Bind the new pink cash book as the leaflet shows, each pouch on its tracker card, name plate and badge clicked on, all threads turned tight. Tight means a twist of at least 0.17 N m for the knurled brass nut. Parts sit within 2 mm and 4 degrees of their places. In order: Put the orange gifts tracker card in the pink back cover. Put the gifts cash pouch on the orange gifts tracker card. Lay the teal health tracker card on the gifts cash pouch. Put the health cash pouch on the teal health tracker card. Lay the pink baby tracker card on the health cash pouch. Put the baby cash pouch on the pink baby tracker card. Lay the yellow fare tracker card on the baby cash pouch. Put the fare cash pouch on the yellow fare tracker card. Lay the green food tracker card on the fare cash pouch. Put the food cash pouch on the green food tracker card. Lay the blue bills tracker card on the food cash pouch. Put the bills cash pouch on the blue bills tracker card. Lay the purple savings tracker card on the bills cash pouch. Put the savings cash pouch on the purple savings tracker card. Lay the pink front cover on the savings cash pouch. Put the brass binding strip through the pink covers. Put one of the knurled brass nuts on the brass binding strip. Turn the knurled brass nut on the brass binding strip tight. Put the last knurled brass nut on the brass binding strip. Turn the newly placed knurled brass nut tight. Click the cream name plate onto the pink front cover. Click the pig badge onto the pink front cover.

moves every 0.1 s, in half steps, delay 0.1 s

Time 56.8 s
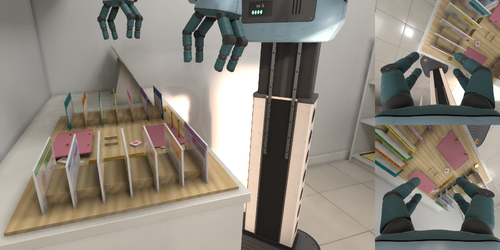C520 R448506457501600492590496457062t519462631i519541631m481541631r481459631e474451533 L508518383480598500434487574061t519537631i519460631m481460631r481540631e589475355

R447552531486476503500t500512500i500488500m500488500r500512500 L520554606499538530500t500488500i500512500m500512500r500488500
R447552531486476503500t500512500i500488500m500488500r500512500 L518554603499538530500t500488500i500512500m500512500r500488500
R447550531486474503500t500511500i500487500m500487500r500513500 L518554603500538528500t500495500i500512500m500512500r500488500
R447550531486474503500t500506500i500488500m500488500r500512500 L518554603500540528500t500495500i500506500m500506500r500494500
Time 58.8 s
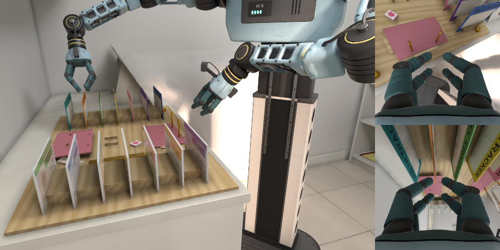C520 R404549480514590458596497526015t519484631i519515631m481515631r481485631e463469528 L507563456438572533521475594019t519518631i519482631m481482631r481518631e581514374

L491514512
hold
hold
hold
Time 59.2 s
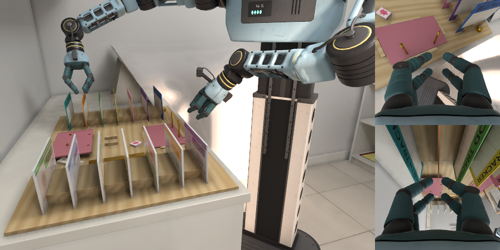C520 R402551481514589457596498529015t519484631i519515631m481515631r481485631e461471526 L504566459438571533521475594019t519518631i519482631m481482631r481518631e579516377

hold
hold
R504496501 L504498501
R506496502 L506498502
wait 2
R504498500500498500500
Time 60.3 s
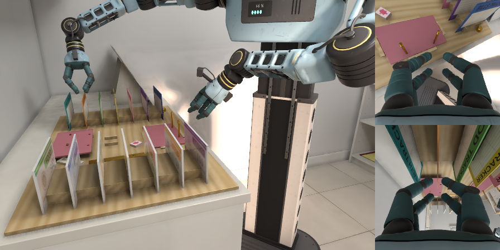C520 R402551481515589457596498529015t519484631i519515631m481515631r481485631e461470526 L504566459438572533521475594019t519518631i519482631m481482631r481518631e579516377

R505536498
R504548500
R504550500
R504540501
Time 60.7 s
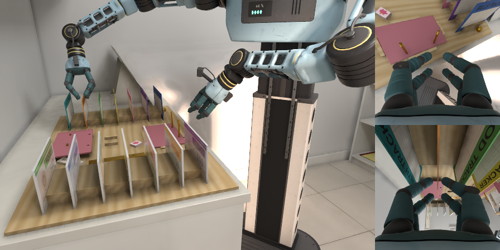C520 R402558481515589457596498529015t519484631i519515631m481515631r481485631e459473524 L504566459438572533521475594019t519518631i519482631m481482631r481518631e579516377

R502524501
hold
hold
hold
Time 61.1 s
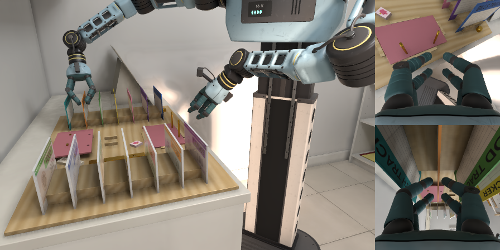C520 R402561481515589457596498529015t519484631i519515631m481515631r481485631e459474523 L505566459438571533521475594019t519518631i519482631m481482631r481518631e579516377

hold
Rt500505500i500494500m500494500r500506500
hold
Rt500505500i500494500m500494500r500506500
Rt500505500i500494500m500494500r500506500
Rt500505500i500494500m500494500r500506500
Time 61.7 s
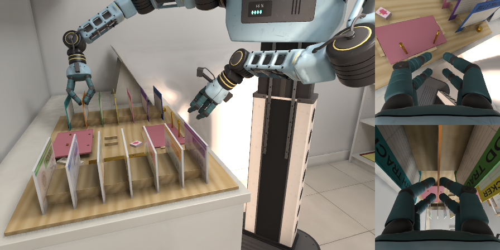C520 R402561481515589457596498529004t519489631i519510631m481510631r481490631e459474523 L504566459438572533521475594019t519518631i519482631m481482631r481518631e579516377

Rt500505500
Rt500506497i500489495m500489495r500511495
R504498500t500520488i500468478m500469478r500532478
R504492500t500530476i500455456m500456457r500545456
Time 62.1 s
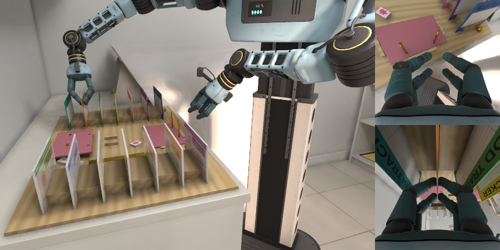C520 R402561481515589457596498529000t519494630i519507632m481506631r481493632e459474523 L505566459438572533521475594019t519518631i519482631m481482631r481518631e579516377

R504480500t500533473i500453449m500454450r500547449
R503456499499502502500t500532474i500454450
R502426501
R506396500501500498500e525480531
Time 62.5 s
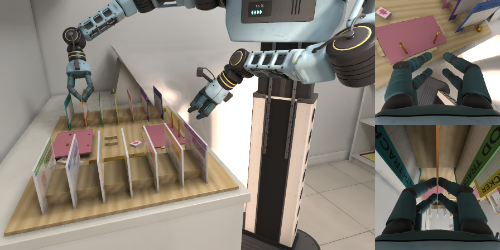C520 R402556481514589457596499529000t519495629i519506631m481505631r481494631e460471525 L504566459438572533521475594019t519518631i519482631m481482631r481518631e579516377

R512376496500500494500t500531475
R527372487503500486500
R544382474507500475500
R561406463511500466500
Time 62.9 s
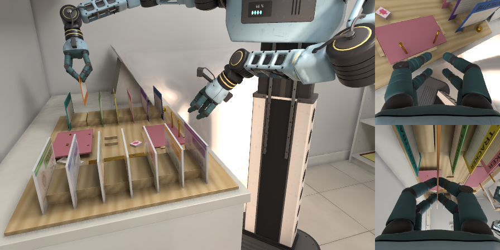C520 R405538479518589458596494528000t519495629i519506631m481505631r481494631e464469529 L505566459438572533521475594019t519518631i519482631m481482631r481518631e579516377

R573436455512498457500
R579468451513498454500
R581492450511498453500
R581512450512500451500
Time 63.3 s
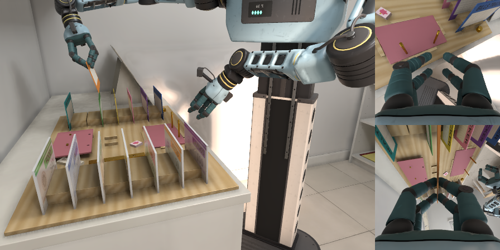C520 R418528471540585465591468527000t519495629i519505631m481505631r481494631e462468527 L504566459438572533521475594019t519518631i519482631m481482631r481518631e579516377

R583524450514500452500
R583532450514500452500
R583534450513500454500
R581536450513500454500
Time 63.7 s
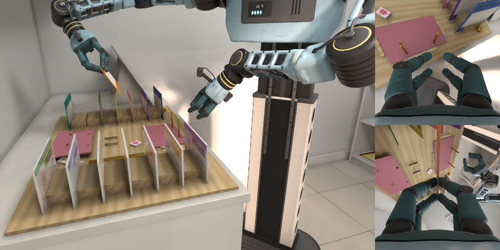C520 R430532464560575470580445524000t519495629i519505631m481505631r481494631e459471523 L504566459438572533521475594019t519518631i519482631m481482631r481518631e579516377

R581538450513500454500
R581540450513500454500
R582538452513500454500
R582538452513500454500
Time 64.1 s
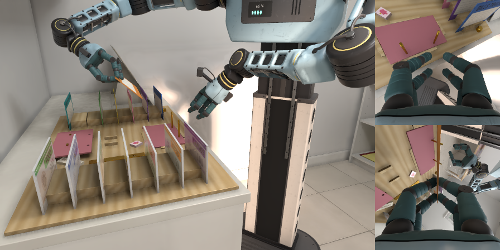C520 R444538456578558476563424519000t519495629i519505631m481505631r481494631e455476517 L505566459438572533521475594019t519518631i519482631m481482631r481518631e579516377

R582538452513500456500
R581540450513500456500e486546447
R583542450513500456500e486550441
R577546455512500457500
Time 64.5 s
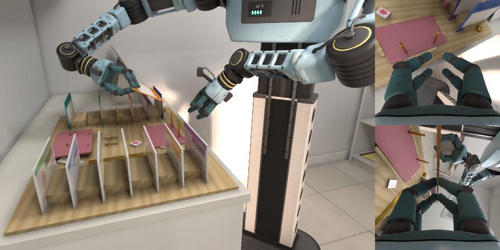C520 R457544447590537480540409512000t519495629i519505631m481505631r481494631e452483509 L505566459438572533521475594019t519518631i519482631m481482631r481518631e579516377

R568554462512500464500
R554562469509500471500
R538566478505500481500
R524564488504500489500
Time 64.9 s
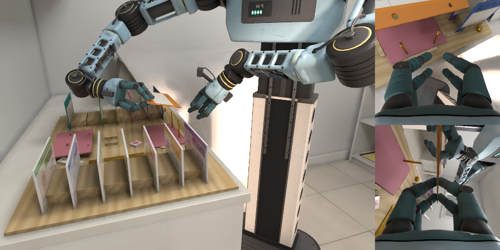C520 R468555440597518482519402506000t519495629i519505631m481505631r481494631e451495497 L505566459438572533521475594019t519518631i519482631m481482631r481518631e579516377

R513554494
R507538498
hold
hold
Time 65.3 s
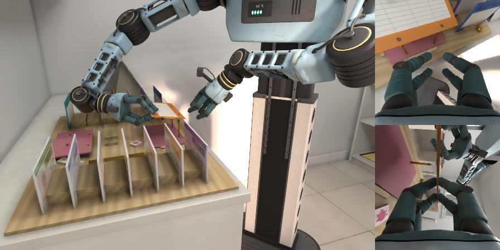C520 R470562440597515482516401505000t519495629i519505631m481505631r481494631e452500492 L504566459438572533521475594019t519518631i519482631m481482631r481518631e579516377

hold
Rt500531476m500455450
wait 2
R502502501500502500500
R500506500498502499500
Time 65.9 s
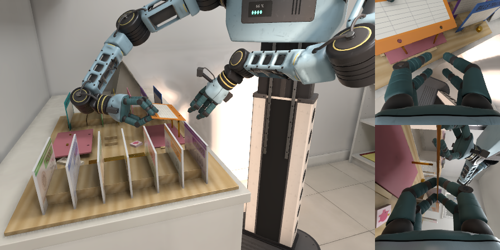C520 R470562440597516482517402505000t519495629i519505631m481505631r481494631e452501492 L504566459438572533521475594019t519518631i519482631m481482631r481518631e579516377

R500510500
R501512498499502497500
R503512499
R503512499
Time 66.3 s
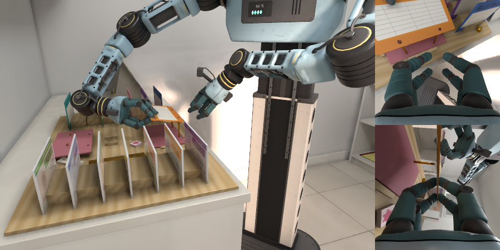C520 R469565439597514481516401506000t519495629i519505631m481505631r481494631e453503490 L504566459438572533521475594019t519518631i519482631m481482631r481518631e579516377

R502512501499500504500
R504512501497500507500
R504512501498500510500
R504512501498500512500
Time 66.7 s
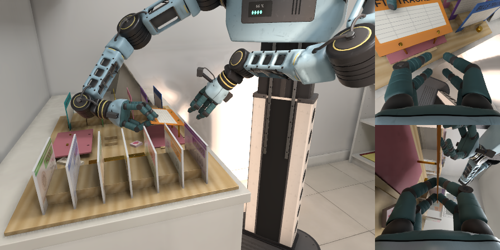C520 R469567439597517480519402507000t519495629i519505631m481505631r481494631e453503490 L504566459438572533521475594019t519518631i519482631m481482631r481518631e579516377

R506512502498500512500
R504510500495500513500
R506510502495500513500
R504510501497500514500
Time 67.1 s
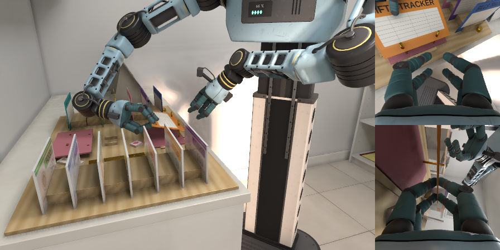C520 R470569439595523480525404509000t519495629i519505631m481505631r481494631e453502491 L504566459438571533521475594019t519518631i519482631m481482631r481518631e579516377

R504512501497500514500t500530477m500455449r500546449
R504512500497500514500
R504512501496500511500
R504510501496500509500
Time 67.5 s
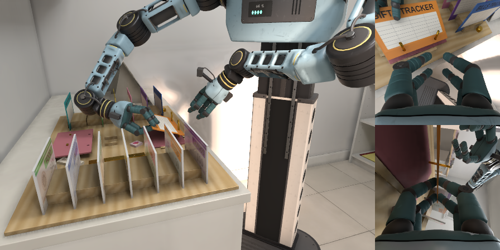C520 R470572439593530479532406511000t519495629i519505631m481505631r481494631e453501493 L505566459438572533521475594019t519518631i519482631m481482631r481518631e579516377

R504506501497500507500
hold
hold
hold
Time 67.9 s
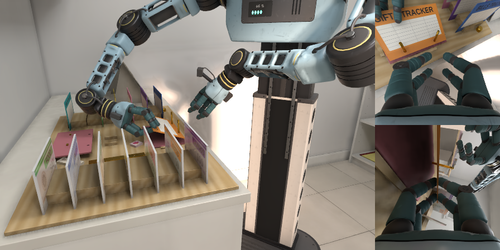C520 R470573440592532479535407512000t519495629i519505631m481505631r481494631e453501494 L505566459438572533521475594019t519518631i519482631m481482631r481518631e579516377

R504498501499500508500t500524484i500461465m500461465r500540465
R504500501497500518500t500509495i500484491m500484491r500516491
R506500500492500531500t500499500i500501500m500501500r500499500
R503500499491498541500t500497500i500503500m500503500r500497500
R485502494488498543500t500495500i500505500m500505500r500496500
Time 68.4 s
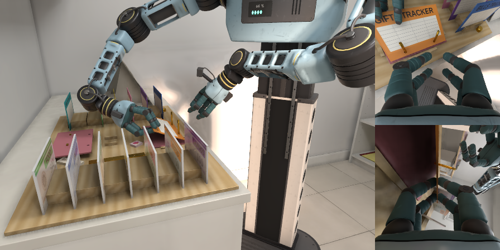C520 R471573440588542478545412514000t519493630i519508631m481507631r481492632e452496499 L504566459438571533521475594019t519518631i519482631m481482631r481518631e579516377

R470502489489500539500t500491500i500508499m500510499r500492499
R466490476491500535500t500493501i500508499m500508500r500492499
R477472465494500534500t500496501i500505499m500505500r500494499
R502442449494498534500i500502500r500498500
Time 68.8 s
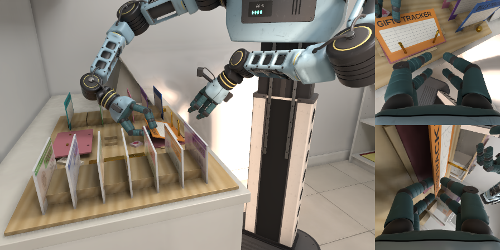C520 R466573437577559476563425519014t519485630i519515631m481515631r481485631e451491502 L504566459438572533521475594019t519518631i519482631m481482631r481518631e579516377

R525414435495498536500r500501500
R542394424496496539500
R548386420496496539500i500499500
R552390413495496541500
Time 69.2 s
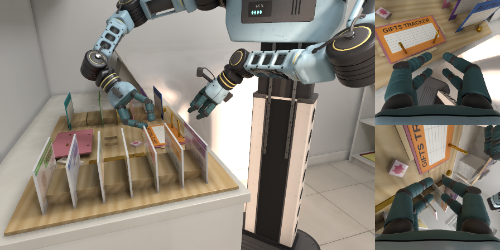C520 R468562428565572476576438521015t519485631i519516631m481515631r481484631e451485505 L504566459438572533521475594019t519518631i519482631m481482631r481518631e579516377

R554400409494496543500
R558420404494496545500
R559442401495498547500e481500414
R561468397494498549500
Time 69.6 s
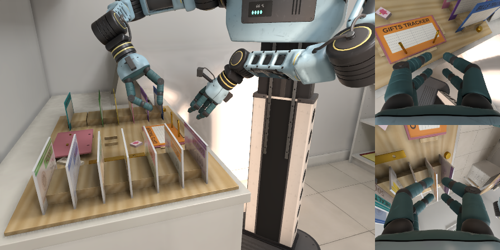C520 R476546413546585475588460525015t519485631i519516631m481515631r481485631e449483501 L505566459438572533521475594019t519518631i519482631m481482631r481518631e579516377

R561488397494498549500
R557512406494496545500
R550532419494496538500
R537550441496498528500
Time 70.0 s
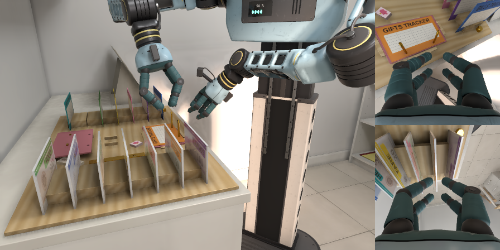C520 R485543396522594474595486528015t519485631i519515631m481515631r481485631e447484482 L505566459438571533521475594019t519518631i519482631m481482631r481518631e579516377

R525562462497500520500
R515572482
R507574494
R504566500
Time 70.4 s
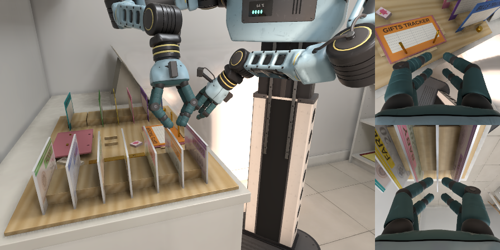C520 R489554387509596472596500529015t519485631i519515631m481515631r481485631e450490469 L505566459438572533521475594019t519518631i519482631m481482631r481518631e579516378

R502552501
R504532501
hold
hold
